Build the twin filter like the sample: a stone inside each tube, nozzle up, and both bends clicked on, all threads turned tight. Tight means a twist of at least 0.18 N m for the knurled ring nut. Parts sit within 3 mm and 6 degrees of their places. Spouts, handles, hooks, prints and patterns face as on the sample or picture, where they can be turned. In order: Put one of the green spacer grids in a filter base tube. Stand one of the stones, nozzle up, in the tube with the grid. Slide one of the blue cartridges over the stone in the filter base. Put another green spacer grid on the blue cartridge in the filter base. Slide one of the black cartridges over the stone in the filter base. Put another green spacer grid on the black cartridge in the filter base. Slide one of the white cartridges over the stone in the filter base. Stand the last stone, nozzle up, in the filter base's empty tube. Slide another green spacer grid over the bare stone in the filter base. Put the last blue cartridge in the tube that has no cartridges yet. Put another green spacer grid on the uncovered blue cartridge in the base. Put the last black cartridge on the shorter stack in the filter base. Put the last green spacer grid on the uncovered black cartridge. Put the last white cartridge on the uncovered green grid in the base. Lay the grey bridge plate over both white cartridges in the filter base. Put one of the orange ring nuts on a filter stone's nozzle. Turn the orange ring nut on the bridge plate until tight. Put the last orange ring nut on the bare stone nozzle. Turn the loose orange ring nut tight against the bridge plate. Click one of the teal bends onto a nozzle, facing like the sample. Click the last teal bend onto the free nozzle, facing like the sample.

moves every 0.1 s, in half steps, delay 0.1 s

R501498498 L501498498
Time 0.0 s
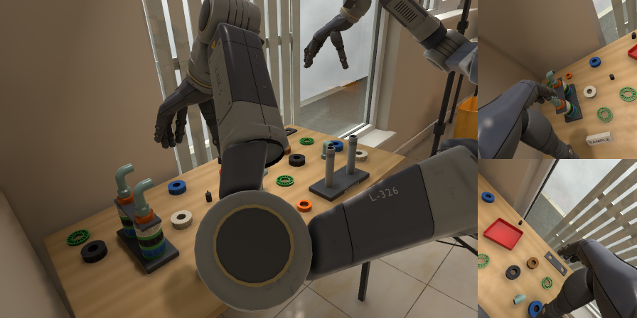C527 R561547487500600500418500558096t515488623i521606624m504606625r487607622l472604602e644544476 L476556382500600500582500442096t515512623i521394624m504394625r487393622l472396602e501547300

Rm500498500
Ri498500500m500481499r500489501l500498501
Ri496500500m500456485r500458494l502476507
Ri495500500m502444462r502436467l506446496
Rm502458456r503448447l507438468
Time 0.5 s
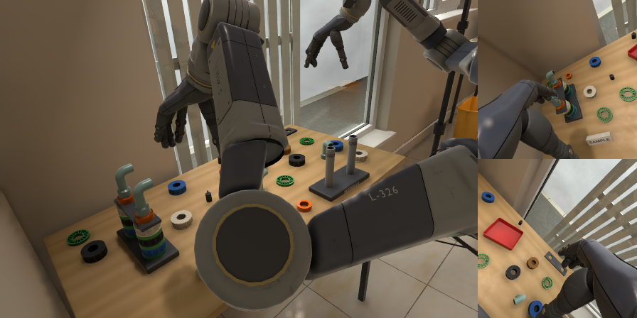C527 R561547487500600500418500558086t515488623i518605624m504574618r487579621l473590608e644544476 L476556382500600500582500442096t515512623i521394624m504394625r487393622l472396602e500547300

Ri498500500m502481468r502475456l504461454
Rl502488462
Rm500499493
Rm500500495r500501495l501501494
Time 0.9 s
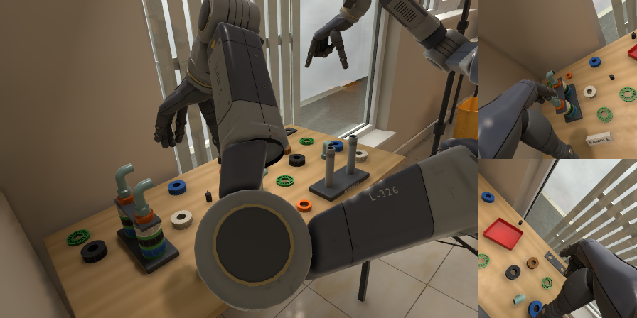C527 R561547487500600500418500558071t515488623i516605624m506544579r490539571l478538565e644544476 L476556382500600500582500442096t515512623i521394624m504394625r487393622l472396602e500547300

Rr500500498l500500498 Lm500502500
Rr500500498 Li498500500m500519499r500511501l500502501
Rr500500498 Li496500500m500544485r500542494l502524507
Rr500500498 Li495500500m501556462r502564467l506554496
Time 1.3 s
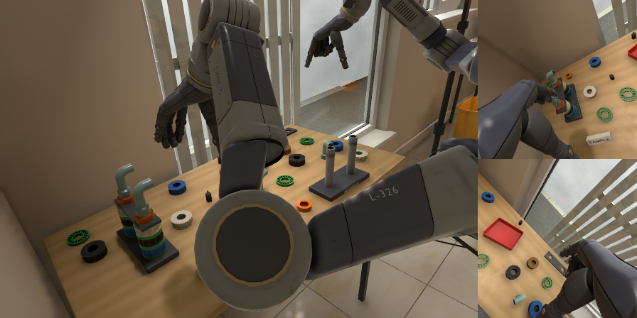C527 R561547487500600500418500558072t515488623i516605624m506544574r490539568l478539560e644544476 L476556382500600500582500442096t515512623i520394624m504405625r488400622l472397603e500547300

Rr500501499 Lm502542456r503552448l507562468
Rr500501499 Li498500500m502519468r502524453l504539454
hold
Lm501501493l500499484
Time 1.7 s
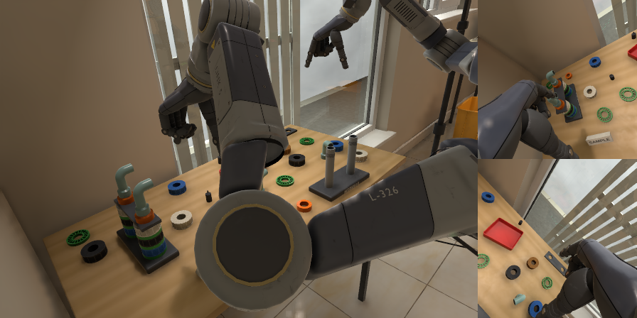C527 R561547487500600500418500558072t515488623i516605624m506544574r490540566l478539560e644544476 L476556382500600500582500442071t515512623i516396624m506456580r490460571l478462570e501547300

Lm500500495r500500498
R506502495 Lr500500498l501501497
R513506490500498500500 Ll501500498
R523514483500494500500
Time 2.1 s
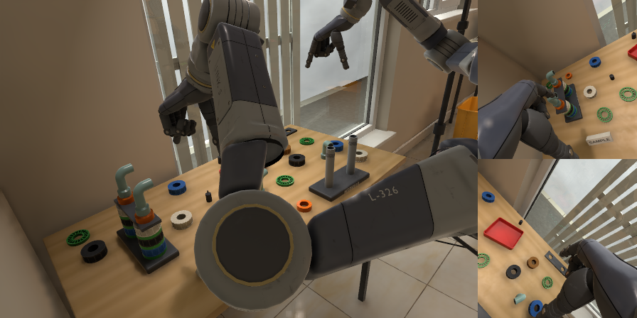C527 R562548487500600500418500558072t515488623i516605624m506544574r490540566l478539560e645544476 L476556382500600500582500442072t515512623i516395624m506456574r490460566l478461561e500547300

R534522476500490500500
R546528467500488500500
R555534462500486500500
R554534463500486500500e550544481
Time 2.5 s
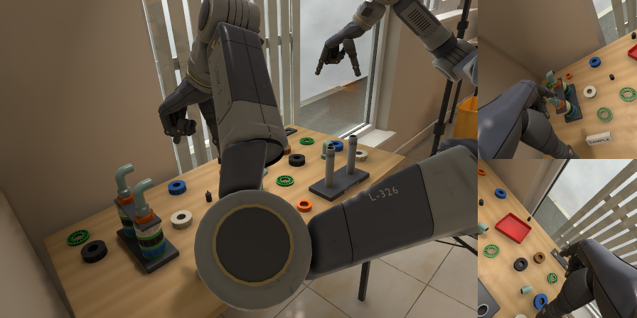C527 R570553481500600500414500551072t515488623i516605624m506544574r490540566l478539560e651551475 L476556382500600500582500442072t515512623i516395624m506456574r490460566l479461560e501547300

R546530467500488500500e543536480
R534522473500490500500
R523514483500494500500 L501500498
R513508490498496499500
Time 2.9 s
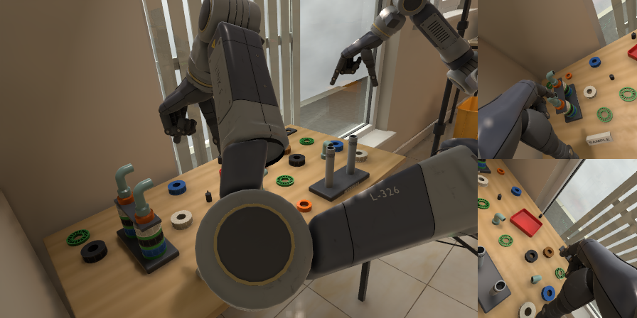C527 R579559475500600501410499544072t515488623i516605624m506544574r490540566l478539560e660559470 L477556382500600500582500442072t515512623i516395624m506456574r490460566l479461560e500547301

R506502495
hold
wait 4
R502498497
hold
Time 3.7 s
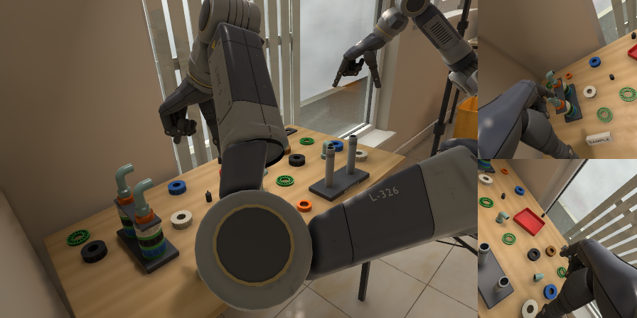C527 R580560474500600500409500542072t515488623i516605624m506544574r490540566l478539560e662561469 L477556382500600500582500442072t515512623i516395624m506456574r490460566l479461560e500547300

hold
hold
Le499518514
Le498544532
Le500556546
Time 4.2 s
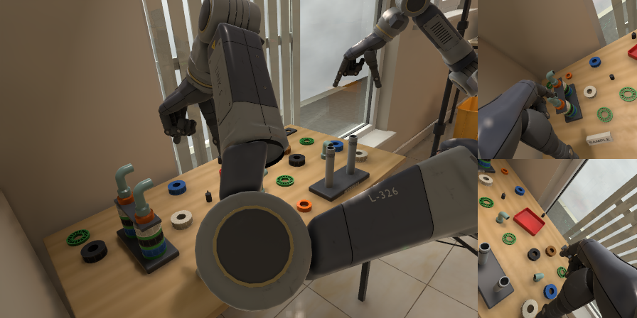C527 R581560474500600500409500543072t515488623i516605624m506544574r490540566l478539560e662561469 L476556382500600500582500442072t515512623i516395624m506456574r490460566l479461560e500549302

Le503556555
Le506550558
Le510548559
Le511538551
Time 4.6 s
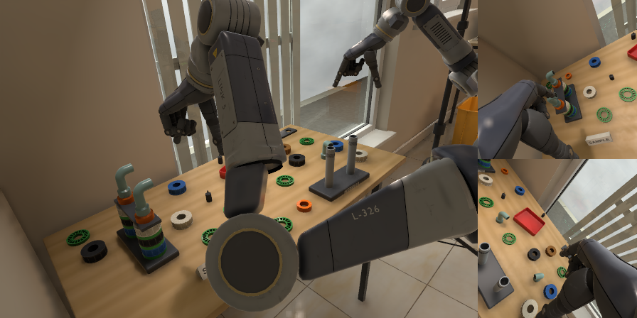C527 R581560474500600500409500543072t515488623i516605624m506544574r490540566l478539560e662561469 L476556382500600500582500442072t515512623i516395624m506456574r490460566l479461560e501561313

hold
hold
hold
L509500507500502500500e498496499
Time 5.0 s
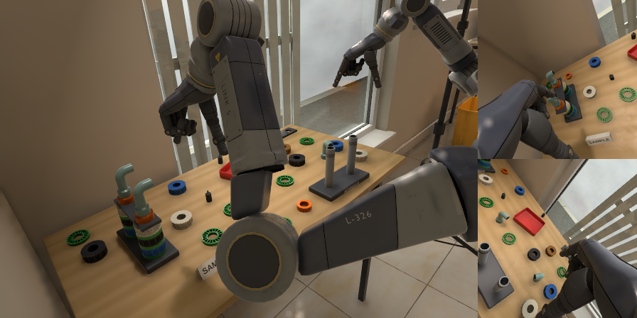C527 R581560474500600500409500543072t515488623i516605624m506544574r490540566l478539560e662561469 L477556382500600500582500442072t515512623i516395624m506456574r490460566l479461560e502566319

L520502520500504500500e496488495
L532504537502506501500e494478495
L544508551502510501500e493474502
L554510567500514500500e491464511
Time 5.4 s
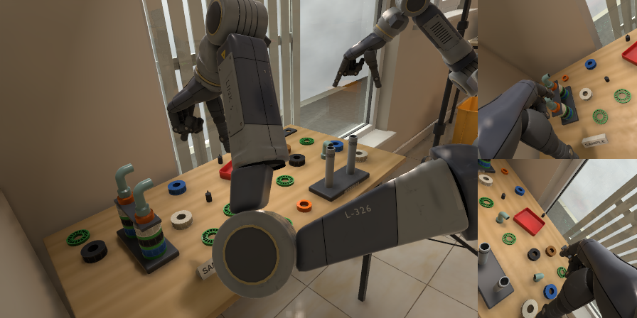C527 R581560474500600500409500543072t515488623i516605624m506544574r490540566l478539560e662561469 L480557387500600500580500440072t515512623i516395624m506456574r490460566l479461560e502563318

L562510576500514500500e492460524
L557510570500512500500e498478539
L549508558501512498500e505494546
L537506541503508500500e504498531
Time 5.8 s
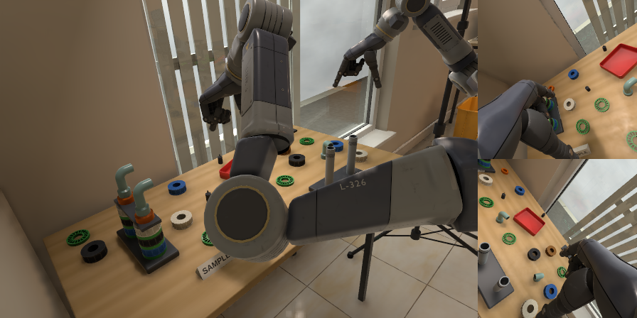C527 R581560474500600500409500543072t515488623i516605624m506544574r490540566l478539560e662561469 L493559403499600499574500432072t515512623i516395624m506456574r490460566l479461560e500556324

L522504524502504501500e503498520
L510500510e503502515
Le502502507
L502500497501502498500
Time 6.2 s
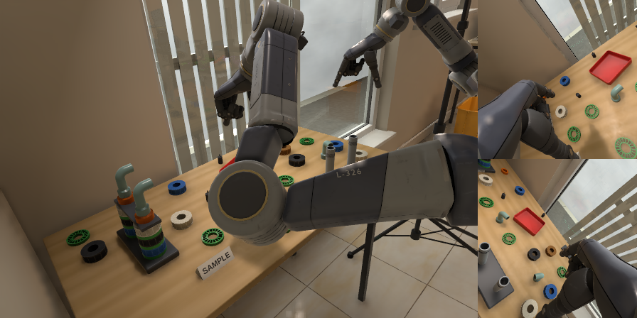C527 R581560474500600500409500543072t515488623i516605624m506544574r490540566l478539560e662561469 L498560410499600500571500429072t515512623i516395624m506456574r490460566l479461560e501555329

hold
L500498497
hold
B505499504
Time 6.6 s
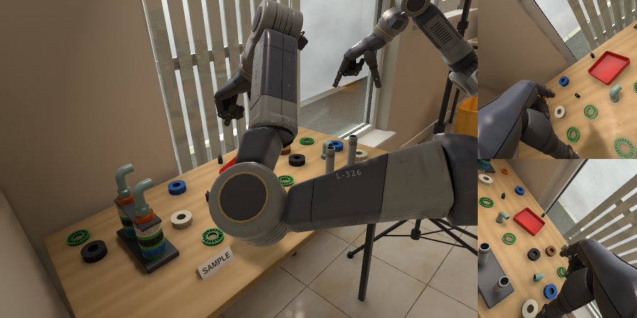C527 R581560474500600500409500543072t515488623i516605624m506544574r490540566l478539560e662561469 L498560409500600500570500429072t515512623i516395624m506456574r490460566l479461560e501556329

B513498512
B523497521
B532496529
B539495536
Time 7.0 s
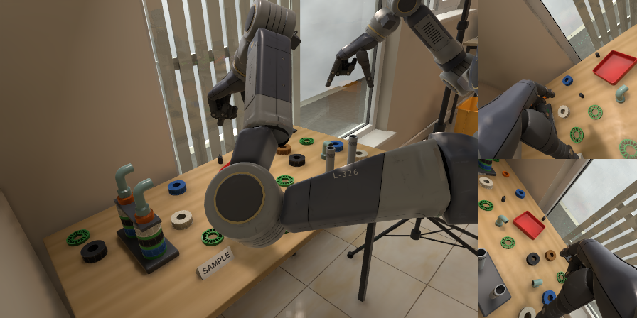C527 R576560475500600500408500540072t515488623i516605624m506544574r490540566l478539560e653561474 L495560409500600501572501431072t515512623i516395624m506456574r490460566l479461560e498556329

B545495542
B550495546
B554495549
B555494551
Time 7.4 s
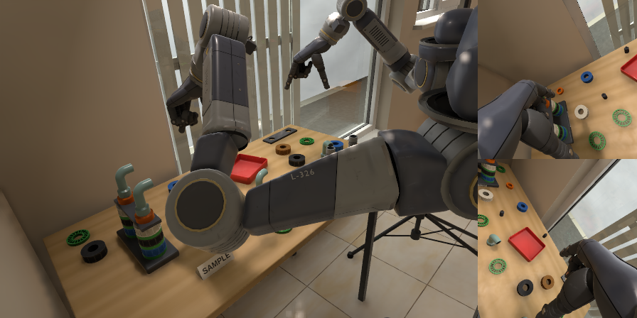C527 R541560482500600500404500527072t515488623i516605624m506544574r490540566l478539560e622561490 L470560405500600500581500441072t515512623i516395624m506456574r490460566l479461560e486556326

B555494551
B553494549
B550495546
B545495542
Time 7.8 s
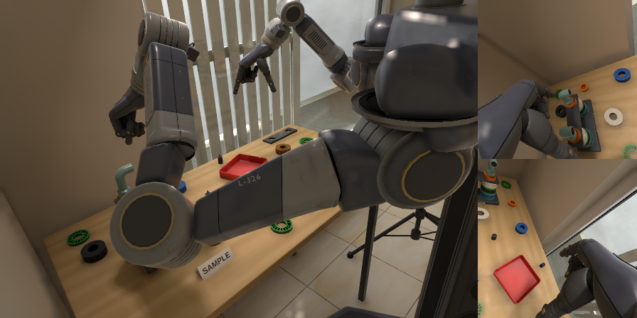C527 R507560484500600500401500514072t515488623i516605624m506544574r490540566l478539560e581561505 L447561398500600500588500453072t515512623i516395624m506456574r490460566l479461560e472556321

B540496536
B532496530
B524497522
B514498514
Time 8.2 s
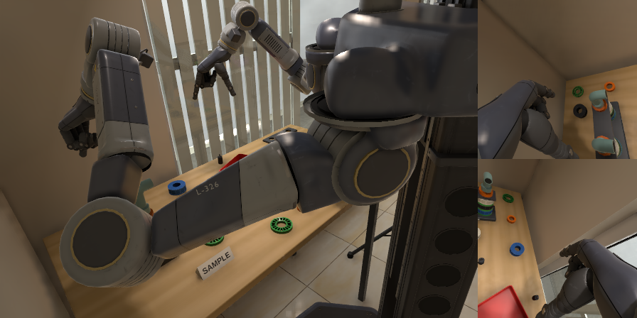C527 R473560480500600500400500501072t515488623i516605624m506544574r490540566l478539560e549561511 L425561387500600500594500465072t515512623i516395624m506456574r490460566l479461560e462556316

B506499505
hold
hold
hold
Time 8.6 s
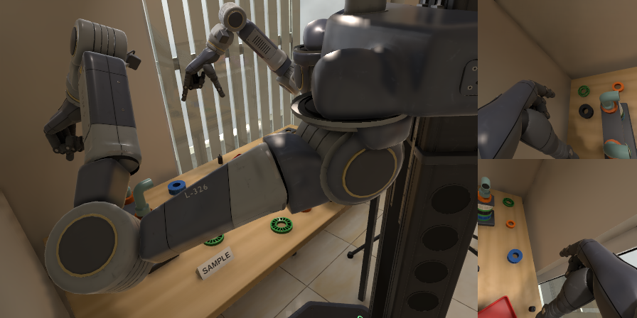C527 R468560479500600500400500498072t515488623i516605624m506544574r490540566l478539560e542561511 L422560385500600500594500467072t515512623i516395624m506456574r490460566l479461560e460556315

hold
R491502491t500504501i500496501 L499500498
R484502481496502500500t500512501i499489501
R471502468494504501500t500511501i500488501
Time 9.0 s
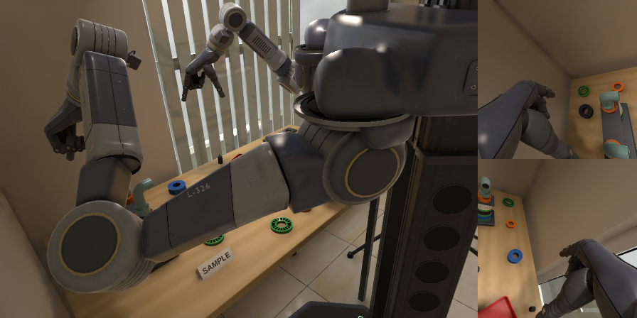C527 R467560479500600500400500498070t515488623i516604624m506544574r490540566l478539560e541561511 L422560385500600500594500467072t515512623i516395624m506456574r490460566l479461560e460556315

R457506457491506500500t500512499i500486495
R440508445487508500500t500508496i500494499
R431510436485508501500t500505497i500496496
R429512432486508503500t500505499i500497500e433494481
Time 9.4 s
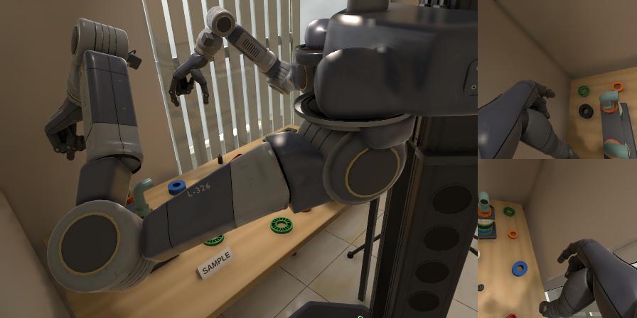C527 R457562470500600492400501502047t515504623i515588622m506544574r490540566l478539560e531560510 L422560385500600500594500467072t515512623i516395624m506456574r490460566l479461560e460556315

R431512431486508503500t500513503i501486499m500500498r500500498l501500498
R432510433486508503500t500500499i500500499m501500500r501500500l501500500
R429510432486508503500t500505501i500495499m500500499r500500499l500500499
R429512432486508503500t501513499i501488498m500500497r500500498l500501498
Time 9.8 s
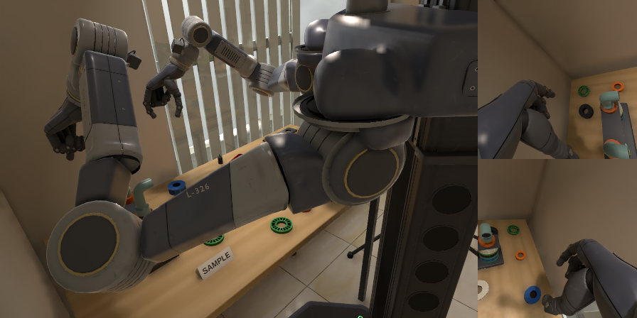C527 R443564456499598482400501507035t515512623i516580622m506544573r490540565l479539559e516559505 L422560385500600500594500467072t515512623i516395624m506456574r490460566l479461560e460556315

R429512432486508503500t499497497i499504499m500500501r500500501l500500501e441500462
R429512432486508503500t500501500i500500499m500500501r500500501l501500500e445500460
R430510434485508505500t500506499i500495499m500500498r500501498l500500499e449502458
R430512434485510505500t500493499i500506499m500500501r500500501l500500501
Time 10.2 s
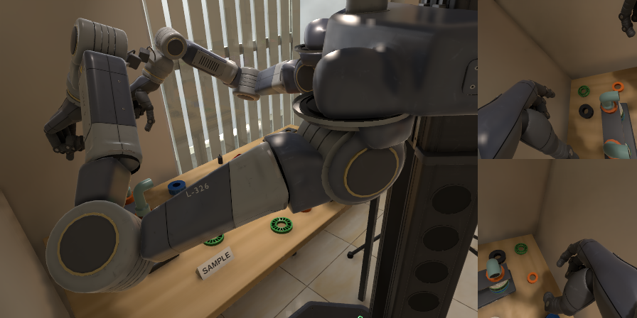C527 R426567441497596472401501513030t516516622i516578621m506543573r490540565l479539558e502559496 L422560385500600500594500467072t515512623i516395624m506456574r490460566l479461560e460555315

R430512434487510504500t497492497i499509500
R431516436487508504500t498489497r500500502
R433522441485508505500t498496498
R441536451487508504500
